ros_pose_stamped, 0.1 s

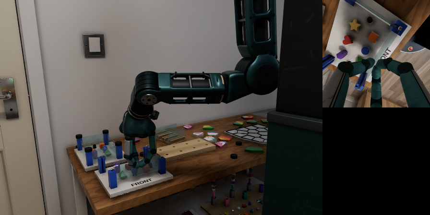R 286 162 70, 7 -1 -100, -99 15 -7, 2, tips 0 -12 152, 7 4 150, -7 4 150. Base. Camera -283 516 381, 77 -60 -22, -62 -78 -3
pose: {position: {x: 0.2858, y: 0.1616, z: 0.0702}, orientation: {x: -0.650, y: 0.759, z: -0.028, w: 0.023}}
gripper: {position: 0.0018}
thumb: {thumb_x: 0.0000, thumb_y: -0.0117, thumb_z: 0.1523}
index: {index_x: 0.0070, index_y: 0.0040, index_z: 0.1498}
middle: {middle_x: -0.0068, middle_y: 0.0039, middle_z: 0.1504}
base: {forward: 0.0000, left: 0.0000, turn_left: 0.000}

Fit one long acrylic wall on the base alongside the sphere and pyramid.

pose: {position: {x: 0.2858, y: 0.1616, z: 0.0612}, orientation: {x: -0.650, y: 0.759, z: -0.028, w: 0.024}}
gripper: {position: 0.0000}
thumb: {thumb_x: 0.0000, thumb_y: -0.0007, thumb_z: 0.1470}
index: {index_x: -0.0016, index_y: -0.0010, index_z: 0.1445}
middle: {middle_x: 0.0026, middle_y: -0.0020, middle_z: 0.1437}
base: {forward: -0.0001, left: 0.0000, turn_left: 0.000}
